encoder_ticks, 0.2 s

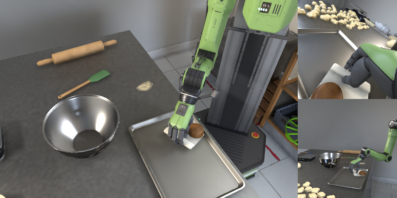R joints 7 3 109 -74 16, 535 -174 816, 12 11 -99, 97 -23 9, 20, tips 12 28 124, 18 63 126, 4 62 125, -13 61 121. Torso joints 689. Camera 1104 -86 1583, -66 -26 -71, -36 93 0
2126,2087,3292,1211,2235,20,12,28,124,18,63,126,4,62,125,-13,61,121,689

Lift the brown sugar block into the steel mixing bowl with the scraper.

2123,2098,3301,1188,2308,5,15,68,106,20,37,115,5,51,120,-12,56,120,689
